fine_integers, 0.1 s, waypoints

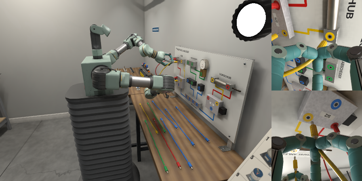R 591 79 225, 91 35 22, -36 93 -1, 0, tips 0 -9 135, 8 2 132, -7 1 132. L 586 91 373, 91 -5 -42, 39 47 79, 0, tips 0 8 135, 8 -3 131, -8 -2 132. Base. Camera 87 -1056 610, 16 92 -35, 98 -18 -4
59060,7885,22506,-2538,13359,3020,41,0,-911,13513,813,168,13227,-706,146,13207,58621,9147,37297,10868,17478,6373,35,0,834,13456,753,-266,13143,-781,-249,13162,0,0,0

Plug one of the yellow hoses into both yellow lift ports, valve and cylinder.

59243,7834,22608,-2541,13361,3025,2281,0,1341,11280,-1967,-1136,10406,1989,-1166,10446,59535,9098,37352,10891,17267,6428,1958,0,-1301,11322,-1837,1053,10525,1750,1022,10397,52,-2,-9
